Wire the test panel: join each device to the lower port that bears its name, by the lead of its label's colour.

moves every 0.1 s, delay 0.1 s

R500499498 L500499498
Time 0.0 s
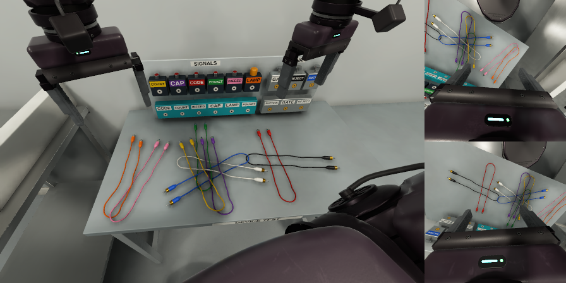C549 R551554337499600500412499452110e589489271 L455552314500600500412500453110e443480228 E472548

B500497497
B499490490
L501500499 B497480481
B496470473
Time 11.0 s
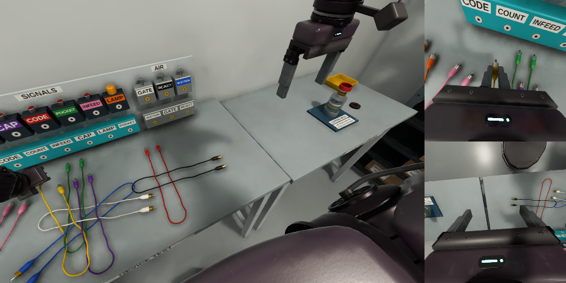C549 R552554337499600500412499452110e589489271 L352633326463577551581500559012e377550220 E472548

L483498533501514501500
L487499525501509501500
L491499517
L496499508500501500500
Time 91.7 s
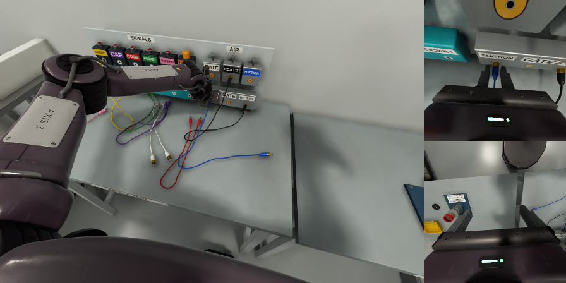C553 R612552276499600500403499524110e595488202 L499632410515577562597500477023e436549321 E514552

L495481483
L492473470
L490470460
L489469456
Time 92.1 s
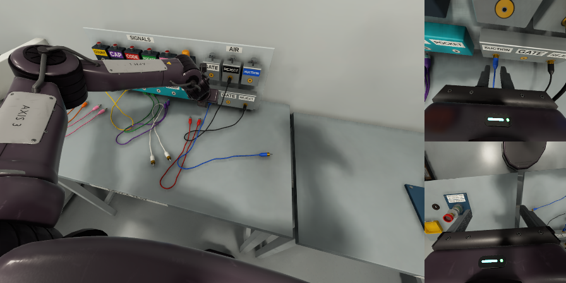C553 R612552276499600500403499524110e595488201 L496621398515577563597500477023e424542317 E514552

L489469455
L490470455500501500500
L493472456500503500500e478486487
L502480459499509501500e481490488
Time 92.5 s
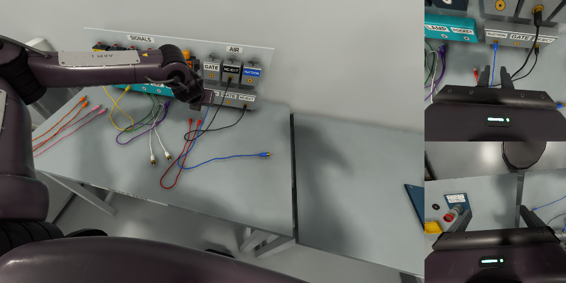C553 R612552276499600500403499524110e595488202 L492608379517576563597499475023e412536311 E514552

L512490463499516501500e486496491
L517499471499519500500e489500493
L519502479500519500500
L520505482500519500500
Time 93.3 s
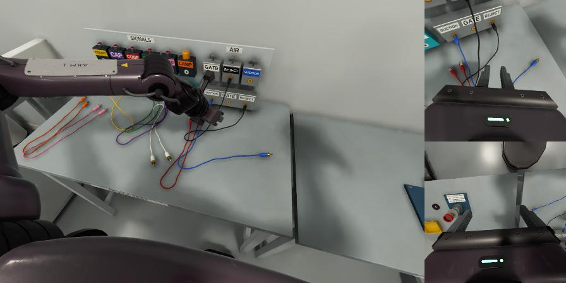C553 R612552276499600500403499524110e595488202 L508610359547576544569500427023e406538307 E514552

L520505483500519500500
L520506483500519500500
L520506483500519500500
L521505483500518499500e512500507
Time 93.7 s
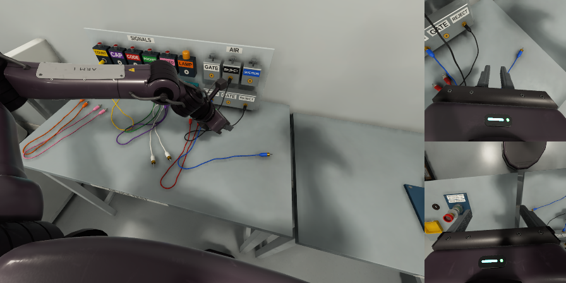C553 R612552276499600500403499524110e595488202 L518612352557577529545500411023e408540310 E514552

L521507483500518499500
L523510483500519500500
L527514484500518500500
L532522487500515500500
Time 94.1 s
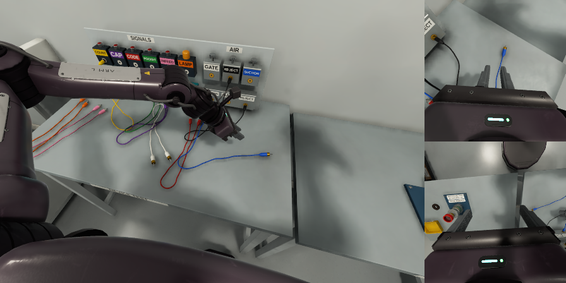C553 R612552276499600500403499524110e595488202 L529617345563577512518500402023e416540314 E514552

L533529491500511500500
L527526496500506500500
L517519499
L507509499
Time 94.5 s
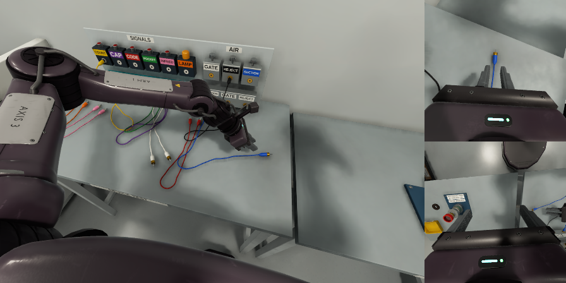C553 R612552276499600500403499524110e595488202 L540627343564577504507500400023e427545318 E514552

hold
L498499499
hold
L500501500
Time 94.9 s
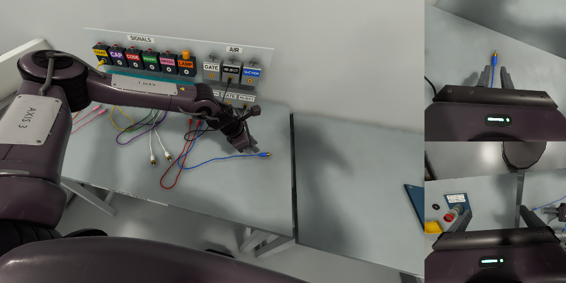C553 R612552276499600500403499524110e595488202 L541629343564577505507500400023e429547319 E514552

L506506501
L511513501500501500500
L516518501
L518520501500501499500
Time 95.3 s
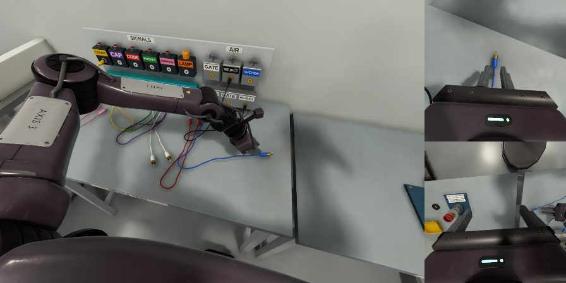C553 R612552276499600500403499524110e595488202 L546634343564577504506500400023e435550320 E514552

L515518501
L511514501
L508511500
L506509499
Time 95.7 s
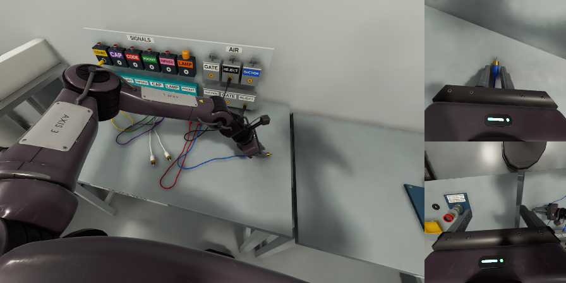C553 R612552276499600500403499524110e595488202 L551641344564576503506500400023e441554321 E514552

L504504499
hold
hold
L499499500500500500477
hold
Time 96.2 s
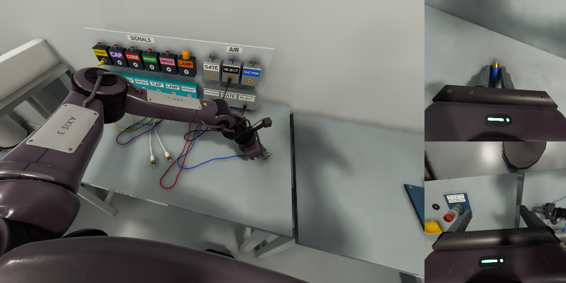C553 R612552276499600500403499524110e595488202 L553643344564576504506500400023e443556321 E514552

hold
hold
hold
hold
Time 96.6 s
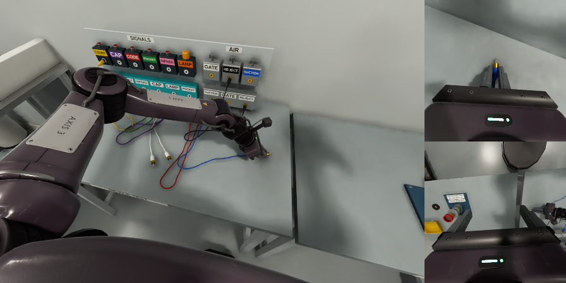C553 R612552276499600500403499524110e595488202 L553643344564576503506500400012e443556321 E514552

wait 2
L495488499500496500500e495492500
L492475499500493500500e489485500
L488463499500489500500e482481499
L485456498500486500500e479477497
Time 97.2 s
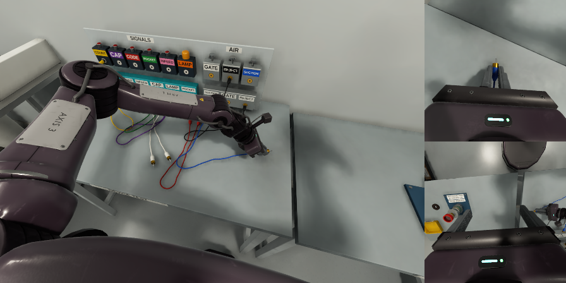C553 R611552276499600500403499523110e595488202 L550634344564576510516500401012e438550321 E514552

L485453502500485500500e481477496
L486457506500483500500
L489464511500482500500
L492471515500482500500
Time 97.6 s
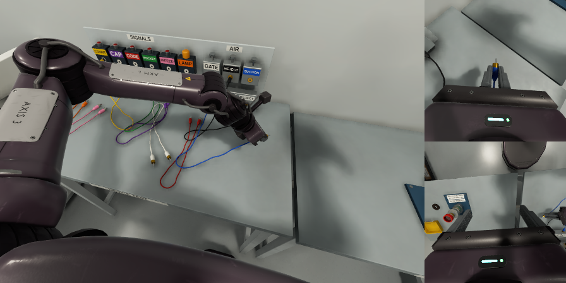C553 R612551276499600500403499524110e594487202 L545614347559576526541500409012e432541319 E514552

L493476519500482500500
L494481520500482501500
L495483522500482500500
L495485523500482500500
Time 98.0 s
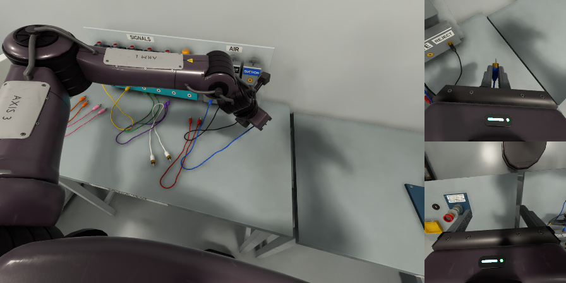C553 R612552276499600500403499524110e594487202 L542605356550576541565499424012e435536319 E514552

L495486523500482500500
L495486523500482500500
L496486523500482500500
L496486523501482501500
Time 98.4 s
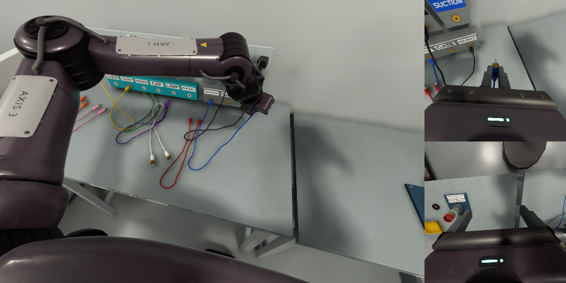C553 R612552276499600500403499524110e594487202 L541600365538577552581499441012e440534319 E514552

L495486523501482501500
L494487525500482500500
L492493530500484500500e523497499
L490500535500486500500e521501499
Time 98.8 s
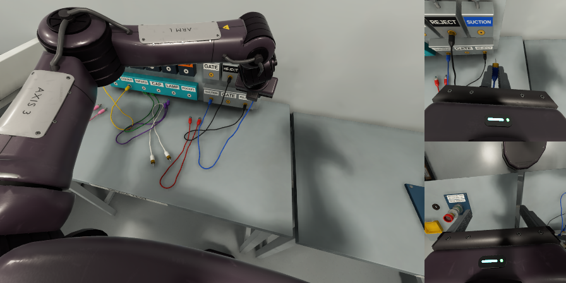C553 R612552276499600500403499524110e594488202 L539595377522577560594500466012e450532319 E514552

L490509534500491500500e516507500
L491515531
L496511525501500499500
L499506518
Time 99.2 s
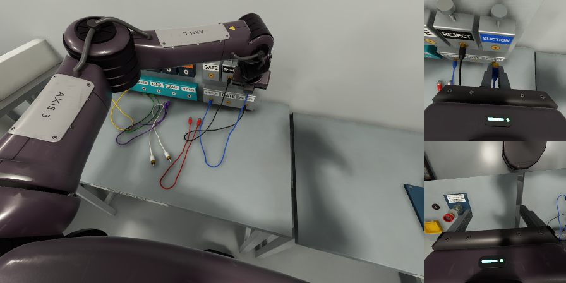C553 R611552276499600500403499523110e595488201 L536601393516577562597500476012e457536319 E514552

L500501509
hold
hold
hold
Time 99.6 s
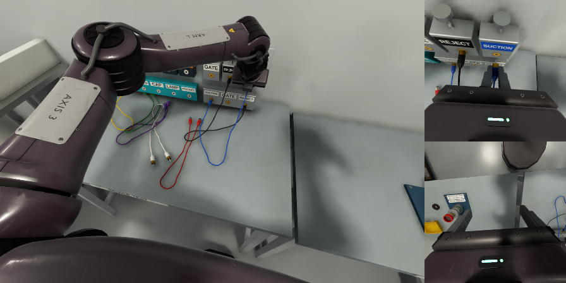C553 R611552276499600500403499524110e595488202 L536601396516577562597499476012e459536319 E514552

hold
hold
L499500502
L500499505
L501499505
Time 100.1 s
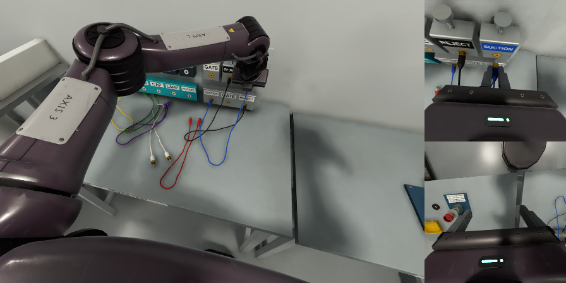C553 R611552276499600500403499524110e595488202 L536601397516577562597499476012e460537319 E514552

L501499505
L500500504
L499499503
L499499502
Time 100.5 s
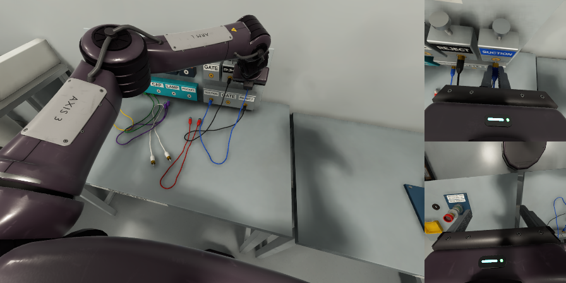C553 R611552276499600500403499524110e595488202 L537601399516577562597499476012e461537319 E514552

hold
hold
L499500504
L500500506
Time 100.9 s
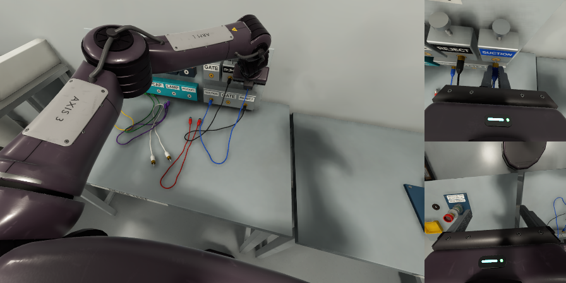C553 R612552276499600500403499524110e595488202 L537601399516577562597500476012e462537319 E514552

L500500509
L501500513501500500500
L502500516
L503500521
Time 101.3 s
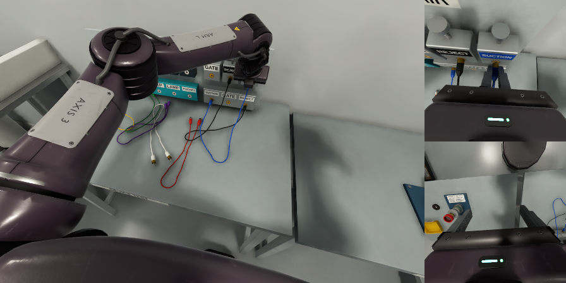C552 R612552277499600501403499524110e595488204 L538601402515578561597500475012e467539320 E514552

L503500521
L502500516
L499500507
L497500498
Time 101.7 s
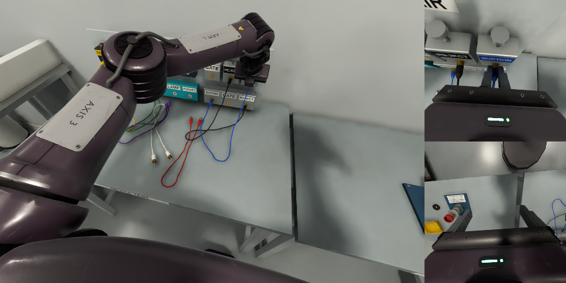C552 R612552277499600501403499524110e595488204 L538601403515578561597500476012e468539320 E514552

L497500496
hold
hold
hold
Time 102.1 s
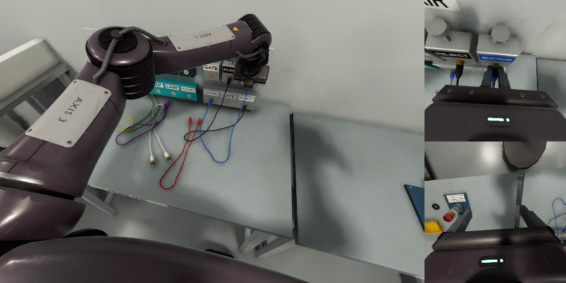C553 R611553276499600500403499524110e595488202 L537601401516577562597500476012e463538318 E514552

L498499498500500500510
hold
hold
hold
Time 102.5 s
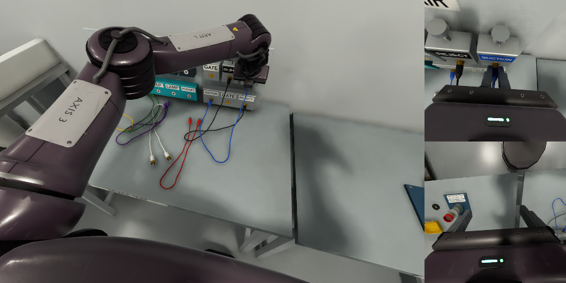C553 R611552276499600500403499524110e595488201 L537601401516577562597500476013e463538318 E514552

hold
hold
L498498498
L497494494
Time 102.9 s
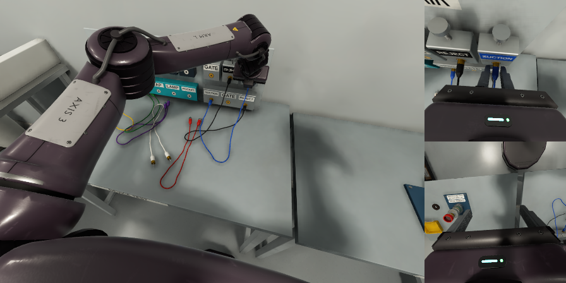C553 R611552276499600500403499524110e595488202 L537601401516577562597500476022e463538319 E514552

L496487489
L495482485
L494480483
L495482485
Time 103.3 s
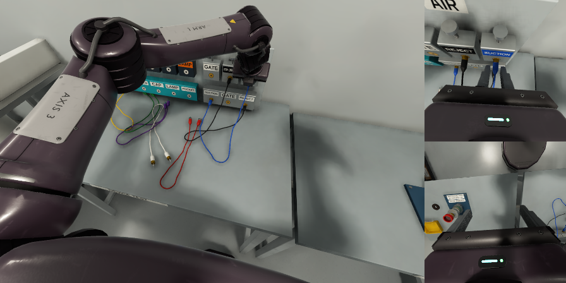C553 R611552276499600500403499524110e595488202 L536594395516576562597500476022e458533319 E514552

L496487489
L498493494
hold
hold
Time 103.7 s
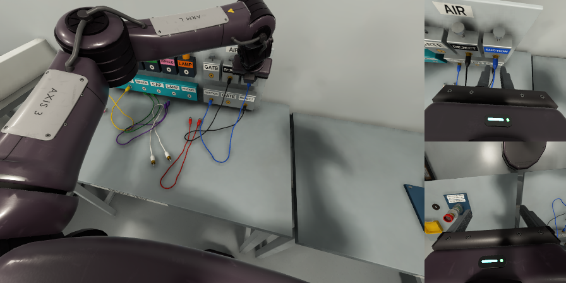C553 R611552276499600500403499524110e595488202 L535591393516577562597500476022e457532318 E514552

hold
hold
hold
L498499498
hold
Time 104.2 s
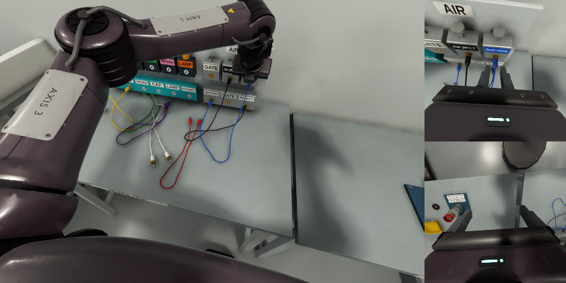C553 R611552276499600500403499524110e595488202 L535591392516577562597500476022e457532318 E514552

hold
hold
B500503500
B500512500
B500524500
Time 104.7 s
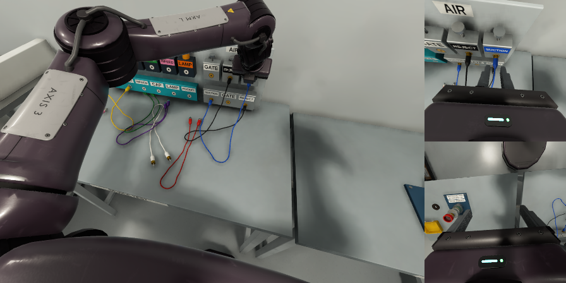C553 R611553276499600500403499524110e593488202 L535591392516577562597500476022e454532319 E514552

B500536500
B500547501
B499555501
B499560501
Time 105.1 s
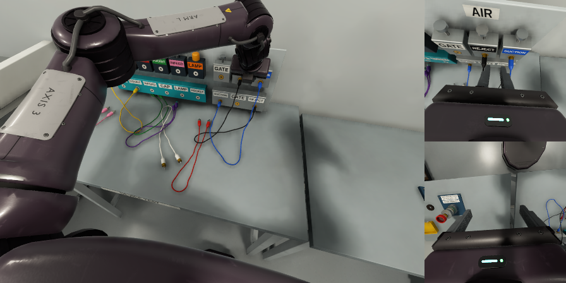C553 R610552277499600500403499523110e590488203 L534591393516577562597500476022e451532319 E514552

B500561500
B500561500
B500558501
B500553501
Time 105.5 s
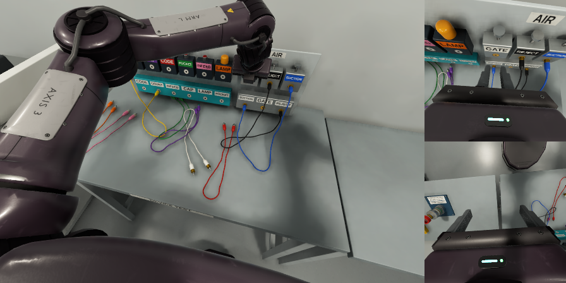C553 R611552276499600500403499524110e595488202 L535591392516577562597500476022e457531318 E514552

B500545500
B499536500
B499525501
B500512500
